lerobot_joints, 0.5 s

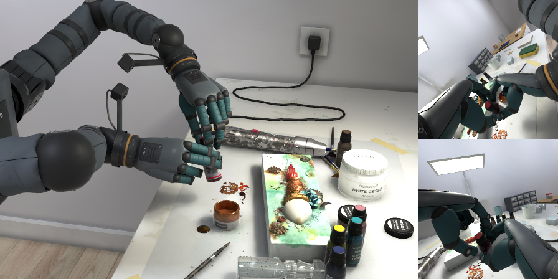R joints 101 -2 -108 112 -161 102 -10, 471 125 89, 69 55 -47, 72 -60 35, 20, tips 16 26 125, 23 60 125, 7 62 126, -10 43 56, -22 41 51. L joints -35 118 45 114 121 -31 -15, 460 136 120, 26 -21 -94, -60 73 -32, 31, tips 15 -24 124, 24 -69 125, 6 -71 125, -10 -40 66, -21 -39 60. Torso joints 487. Camera 620 -708 548, -16 88 -44, 98 19 1
{"right_j1.pos": 101.5, "right_j2.pos": -1.6, "right_j3.pos": -108.3, "right_j4.pos": 112.5, "right_j5.pos": -161.1, "right_j6.pos": 102.2, "right_j7.pos": -10.2, "right_grip.pos": 21, "right_thumb_x.pos": 15.7, "right_thumb_y.pos": 25.5, "right_thumb_z.pos": 124.6, "right_index_x.pos": 22.5, "right_index_y.pos": 59.8, "right_index_z.pos": 125.5, "right_middle_x.pos": 7.1, "right_middle_y.pos": 61.7, "right_middle_z.pos": 125.6, "right_ring_x.pos": -10.1, "right_ring_y.pos": 43.0, "right_ring_z.pos": 55.8, "right_little_x.pos": -21.7, "right_little_y.pos": 41.4, "right_little_z.pos": 51.2, "left_j1.pos": -35.5, "left_j2.pos": 118.0, "left_j3.pos": 45.2, "left_j4.pos": 114.0, "left_j5.pos": 121.4, "left_j6.pos": -30.7, "left_j7.pos": -14.7, "left_grip.pos": 32, "left_thumb_x.pos": 14.8, "left_thumb_y.pos": -24.0, "left_thumb_z.pos": 124.0, "left_index_x.pos": 23.7, "left_index_y.pos": -69.2, "left_index_z.pos": 125.0, "left_middle_x.pos": 6.0, "left_middle_y.pos": -70.8, "left_middle_z.pos": 125.4, "left_ring_x.pos": -9.6, "left_ring_y.pos": -40.3, "left_ring_z.pos": 66.1, "left_little_x.pos": -21.4, "left_little_y.pos": -39.4, "left_little_z.pos": 59.9, "t1.pos": 487.0}

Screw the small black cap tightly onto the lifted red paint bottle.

{"right_j1.pos": 101.6, "right_j2.pos": -1.7, "right_j3.pos": -108.3, "right_j4.pos": 112.4, "right_j5.pos": -161.0, "right_j6.pos": 102.2, "right_j7.pos": -10.3, "right_grip.pos": 6, "right_thumb_x.pos": 19.0, "right_thumb_y.pos": 61.1, "right_thumb_z.pos": 111.3, "right_index_x.pos": 20.3, "right_index_y.pos": 42.7, "right_index_z.pos": 118.5, "right_middle_x.pos": 5.4, "right_middle_y.pos": 43.7, "right_middle_z.pos": 116.9, "right_ring_x.pos": -10.2, "right_ring_y.pos": 43.3, "right_ring_z.pos": 55.5, "right_little_x.pos": -21.1, "right_little_y.pos": 40.9, "right_little_z.pos": 51.6, "left_j1.pos": -13.8, "left_j2.pos": 138.5, "left_j3.pos": 16.3, "left_j4.pos": 122.8, "left_j5.pos": 97.9, "left_j6.pos": -9.8, "left_j7.pos": 41.2, "left_grip.pos": 33, "left_thumb_x.pos": 14.9, "left_thumb_y.pos": -23.8, "left_thumb_z.pos": 124.0, "left_index_x.pos": 23.5, "left_index_y.pos": -70.4, "left_index_z.pos": 125.6, "left_middle_x.pos": 6.0, "left_middle_y.pos": -70.4, "left_middle_z.pos": 125.5, "left_ring_x.pos": -9.6, "left_ring_y.pos": -40.3, "left_ring_z.pos": 65.8, "left_little_x.pos": -21.2, "left_little_y.pos": -39.2, "left_little_z.pos": 59.3, "t1.pos": 486.5}
